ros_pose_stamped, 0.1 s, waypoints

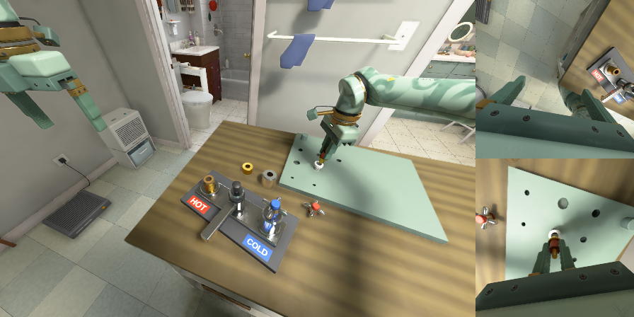R 600 -251 93, 0 0 -100, 99 13 0, 18. L 436 369 272, 0 0 -100, 0 -100 0, 110. Base. Camera 181 7 441, 73 6 -69, 8 -100 0
right_pose: {position: {x: 0.5996, y: -0.2512, z: 0.0934}, orientation: {x: 0.659, y: 0.752, z: 0.000, w: 0.000}}
right_gripper: {position: 0.0176}
left_pose: {position: {x: 0.4362, y: 0.3687, z: 0.2722}, orientation: {x: -1.000, y: 0.000, z: 0.001, w: 0.000}}
left_gripper: {position: 0.1100}
base: {forward: 0.0000, left: 0.0000, turn_left: 0.000}

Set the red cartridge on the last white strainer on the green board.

right_pose: {position: {x: 0.5988, y: -0.2468, z: 0.0922}, orientation: {x: 0.658, y: 0.753, z: 0.000, w: 0.000}}
right_gripper: {position: 0.0003}
left_pose: {position: {x: 0.4356, y: 0.3683, z: 0.2730}, orientation: {x: -1.000, y: 0.000, z: 0.000, w: 0.000}}
base: {forward: -0.0001, left: 0.0000, turn_left: 0.000}
